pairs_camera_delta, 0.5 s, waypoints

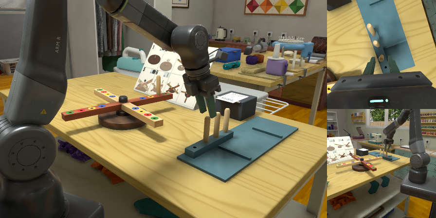R 132 6 837, 27 84 48, 50 30 -81, 36. Base. Camera 1399, 2 -94 -33

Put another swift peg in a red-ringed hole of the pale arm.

position x=+5 y=+48 z=+23 | base forward=+0 left=+0 turn_left=+0.0
